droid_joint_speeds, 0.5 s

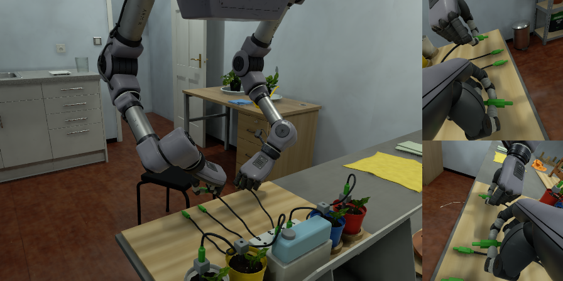R joints -42 9 96 -128 67 88, 50 -116 98, -28 6 -96, 23 97 -1, 2, tips 14 32 108, 21 54 110, 5 45 62, -12 43 55, -28 40 51. L joints -39 -4 89 -144 66 85, 36 40 62, -32 -1 -95, -19 98 5, 1, tips 13 -33 108, 22 -54 109, 5 -44 68, -11 -40 59, -27 -38 54. Torso joints 654. Base. Camera 723 -581 541, -77 55 -32, 57 82 1

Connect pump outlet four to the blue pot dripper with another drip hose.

[-0.07, 0.12, 0.25, 0.44, -0.30, -0.42, 1.00, 0.001, 0.015, -0.008, -0.002, -0.013, -0.010, 0.000, 0.000, 0.000, 0.000, 0.000, 0.000, 0.000, 0.000, 0.000, -0.16, 0.11, 0.48, 0.40, -0.22, -0.29, 1.00, 0.000, 0.000, 0.000, 0.000, 0.000, 0.000, 0.000, -0.002, -0.007, 0.000, -0.002, -0.004, 0.000, -0.003, -0.005, 0.000, 0.000, 0.000, 0.000]
